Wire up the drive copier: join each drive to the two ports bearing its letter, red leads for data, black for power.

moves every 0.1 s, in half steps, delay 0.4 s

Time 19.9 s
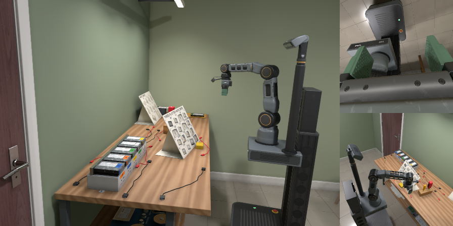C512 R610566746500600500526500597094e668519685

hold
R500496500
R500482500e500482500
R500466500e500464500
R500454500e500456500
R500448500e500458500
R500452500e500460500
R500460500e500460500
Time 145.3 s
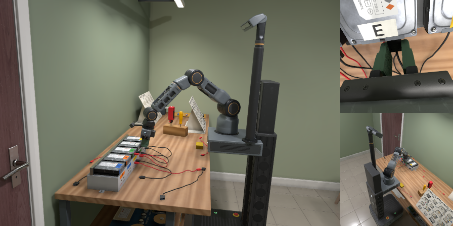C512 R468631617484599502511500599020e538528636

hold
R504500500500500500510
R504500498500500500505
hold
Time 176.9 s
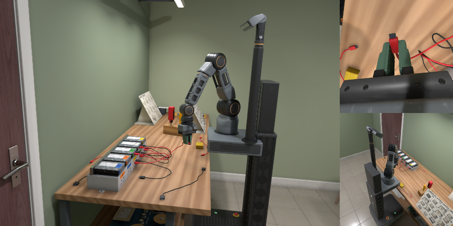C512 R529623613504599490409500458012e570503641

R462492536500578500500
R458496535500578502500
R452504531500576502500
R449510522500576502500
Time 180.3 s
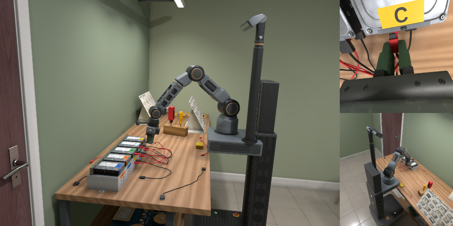C512 R473632636484599502513500599012e540523646

hold
hold
hold
R486500500
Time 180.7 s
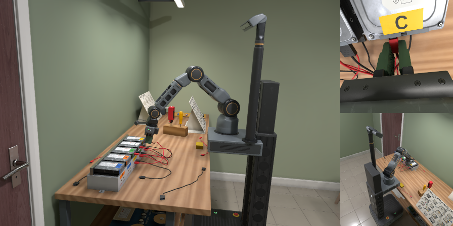C512 R472632636485599502513500599012e539524646

R482500502
hold
hold
R490502501
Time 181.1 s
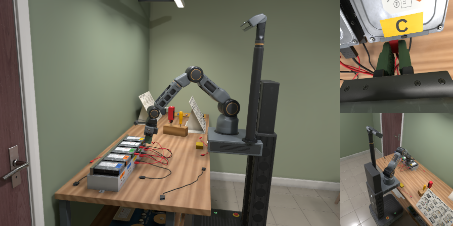C512 R471632637485599502513500599012e539525646

R496502500
R500500498
R504500498
hold
hold
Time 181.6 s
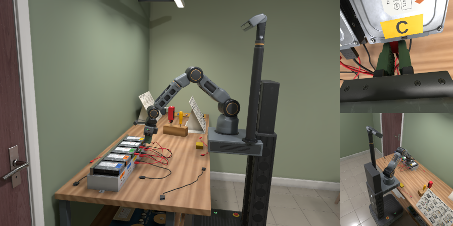C512 R471632637485599502513500599012e539524646

R504500500500500498510
R504500498500500498505
hold
R504500498500500500500
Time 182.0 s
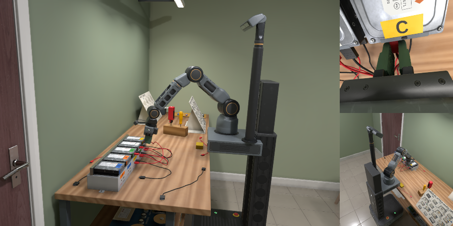C512 R471632637484599502513500599012e539524646

hold
hold
hold
R502490500
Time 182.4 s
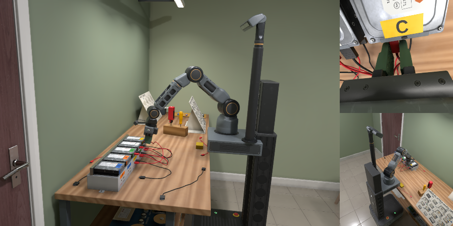C512 R471632636484599502513500599017e539524646

R506476501500500500520
R518456498
R527444489
R529454455
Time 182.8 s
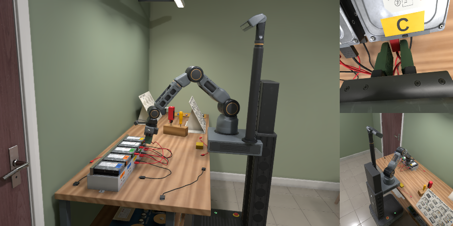C512 R471631636484599502513500599017e540523646

R525474418
R512500395500498500500
R499516387
R495524385500498500500
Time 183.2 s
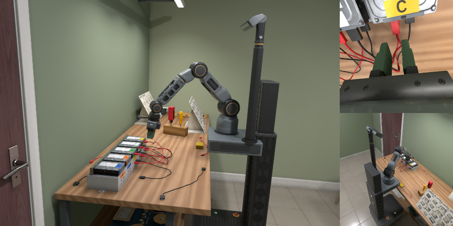C512 R477621632484599502513500599029e547516645

R495526385
R495526385
R493524384500498502500
R495524385
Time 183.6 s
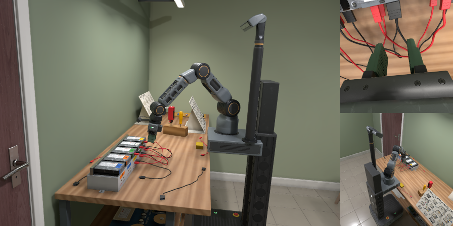C512 R478623608484599502512500599037e546521633

R495524385
R495526387498498502500
R494532393
R495542419
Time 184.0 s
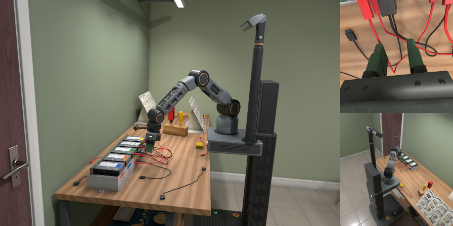C512 R477629582483599503511499599037e544532620

R496550447
R497542475
R499530494
R500514500
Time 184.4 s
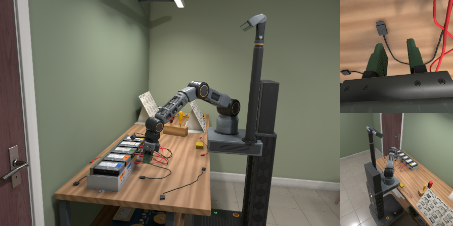C512 R476636560483598502510500599037e542549608

hold
hold
R500500502
R500500502500500500494
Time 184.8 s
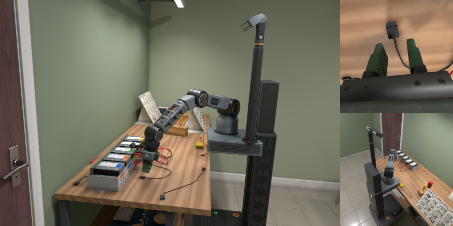C512 R476643557483598502510500599037e542556606

R498504500
R496510498
R494520497
R493528495
R494532495
R496532498
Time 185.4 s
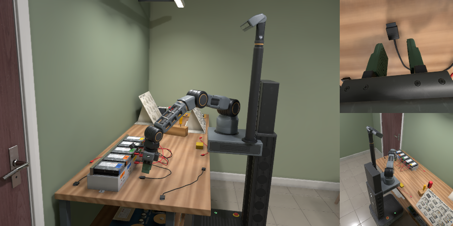C512 R475644556483598502510500599031e541557606

R498524500
R500514500
R500506500
hold
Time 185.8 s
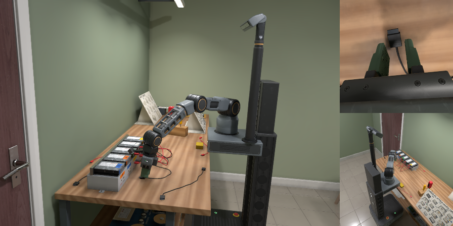C512 R474650556483598502510500599031e540564605

hold
R500502500500500500469
hold
hold
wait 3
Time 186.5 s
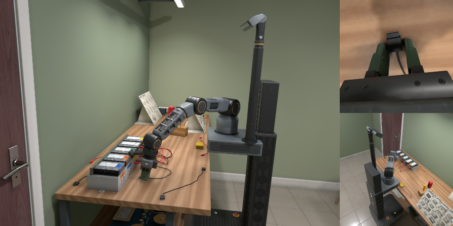C512 R474652556483598502510500599031e540565605

hold
hold
hold
hold
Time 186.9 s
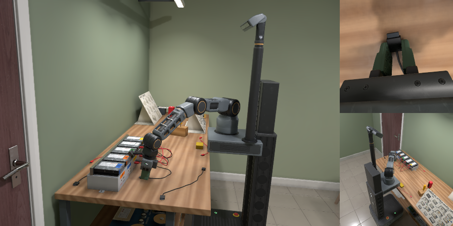C512 R474652556483598502510500600020e540565605

R508496501
R520488504
R539474508
R557462511
R578448507
R590440506
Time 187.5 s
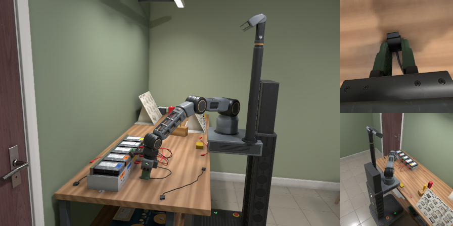C512 R476651556482598502510500599020e541562605

R598438509
R598442519
R594448541
R588456562
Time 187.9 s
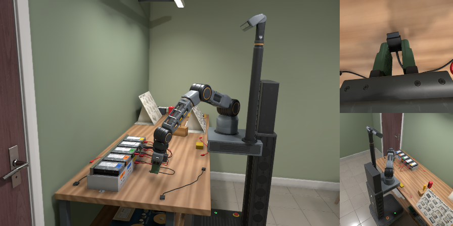C512 R492641558482598501510501600020e549541606

R578466579
R568474590502502498500
R559478599
R549480604500502498500
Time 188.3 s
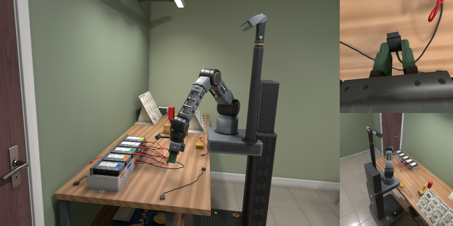C512 R513630566482598501510501600020e561522612

R534480611
R517480615
R497482614
R479484614502502500500
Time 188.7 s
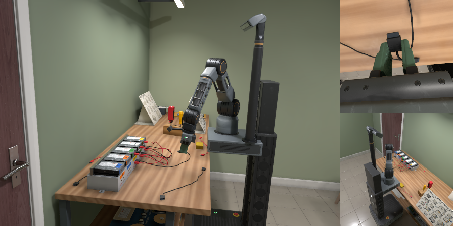C512 R526624587483598501511501599020e570509625

R463488613
R450490607
R433496595500502500500
R416506581
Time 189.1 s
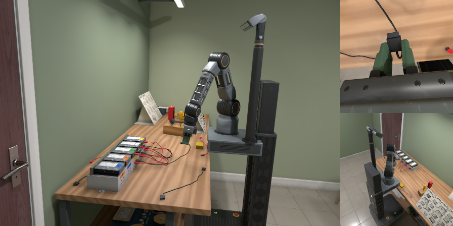C512 R526620612483599501511501599020e574502640

R401516557
R389524538
R387524536502500500500
R395524538
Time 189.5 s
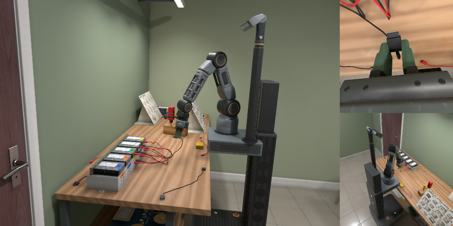C512 R513620632483599501512501599020e569503647

R414534531
R435542519
R453530509
R467512506
